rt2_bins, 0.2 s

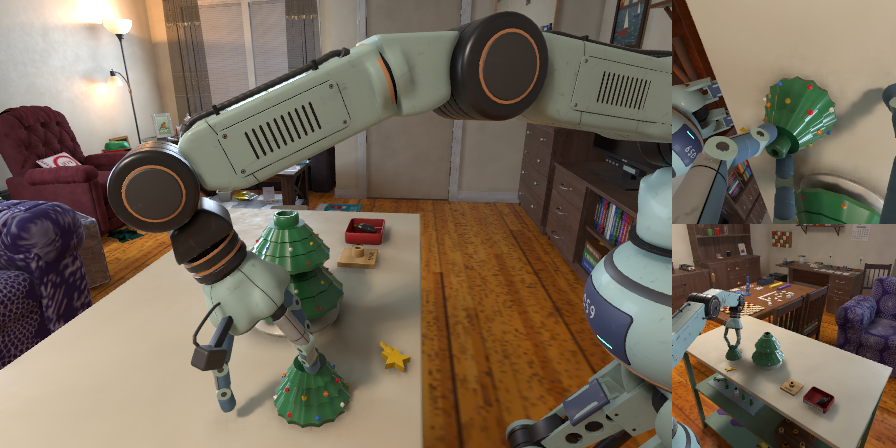R 497 254 868, -42 -21 -88, 78 -58 -23, 76, tips 0 -16 150, 83 48 139, -22 13 151. Base. Camera 385 638 1176, 15 -93 -34, -99 -15 -3

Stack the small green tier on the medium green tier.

0 128 128 128 128 128 128 120 128 128 128 124 126 129 128 128 128 128 128 128
